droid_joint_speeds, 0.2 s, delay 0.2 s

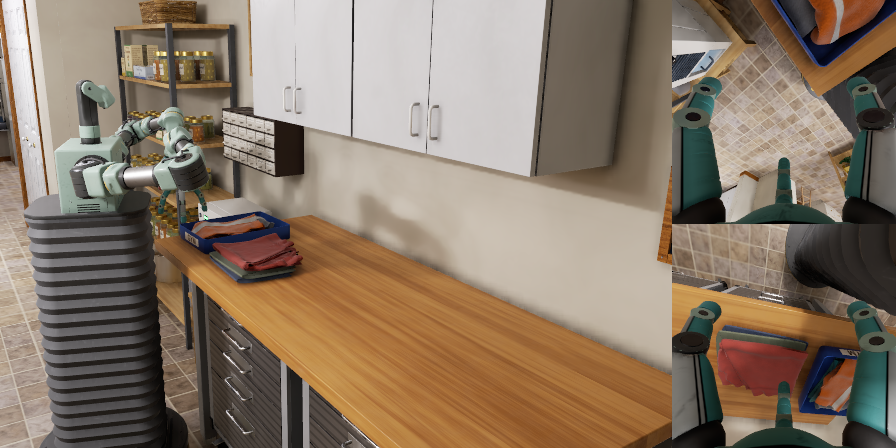R joints 99 38 -75 139 -112 120 150, 312 -143 220, 0 1 -100, -3 100 1, 142, tips 0 -82 146, 71 41 146, -70 41 146. L joints 127 84 -103 136 -117 130 -72, 283 380 230, 0 0 -100, 20 -98 0, 142, tips 0 82 147, 71 -41 147, -71 -41 146. Torso joints 481. Base. Camera 376 -2222 765, 20 94 -28, 98 -21 1

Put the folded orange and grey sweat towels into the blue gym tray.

[0.00, 0.00, 0.00, 0.00, 0.00, 0.00, 0.00, 0.00, 0.000, 0.000, 0.000, 0.000, 0.000, 0.000, 0.000, 0.000, 0.000, 0.00, 0.00, 0.00, 0.00, 0.00, 0.00, 0.00, 0.00, 0.000, 0.000, 0.000, 0.000, 0.000, 0.000, 0.000, 0.000, 0.000, 0.000, 0.000, 0.000, 0.00]
